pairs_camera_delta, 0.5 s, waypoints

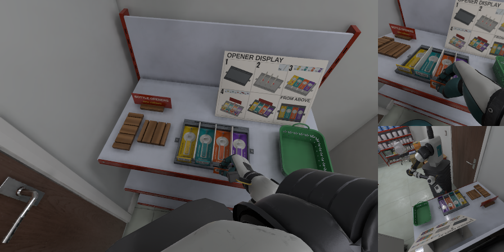R 122 163 659, -48 40 78, 21 -82 54, 0, tips 15 40 124, 23 53 125, 6 53 125, -10 43 56, -22 41 51. Base. Head -27 53. Camera 1540, 0 -60 -80

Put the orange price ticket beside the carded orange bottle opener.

position x=+2 y=-10 z=+9 rotation rx=-0.2 ry=+1.9 rz=-2.1 thumb thumb_x=+1 thumb_y=+13 thumb_z=-4 index index_x=-1 index_y=-7 index_z=-3 middle middle_x=+0 middle_y=-6 middle_z=-4 ring ring_x=+0 ring_y=+0 ring_z=+0 little little_x=+0 little_y=+0 little_z=+0 | base forward=+0 left=+0 turn_left=+0.0
